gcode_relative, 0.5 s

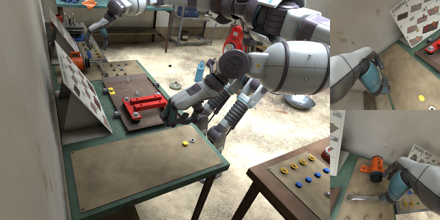R 741 -419 152, 1 5 -100, 93 -36 -1, 59, tips 22 18 153, 34 98 154, 9 98 154. L 649 417 175, 0 0 -100, -100 8 0, 16, tips 24 -33 133, 26 -84 135, 9 -54 93. Base. Camera 979 856 608, -42 -70 -57, -89 44 12

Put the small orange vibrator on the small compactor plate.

T1 G91 G1 X42.3 Y2.8 Z10.0 A-0.8 B0.6 C-20.5 S99.1
T1 M100 (thumb) -0.1 -16.4 0.1
T1 M100 (index) 0.0 15.8 0.1
T1 M100 (middle) 0.0 15.7 0.1
T2 G91 G1 X0.0 Y0.0 Z0.0 A0.0 B0.0 C0.0 S15.7
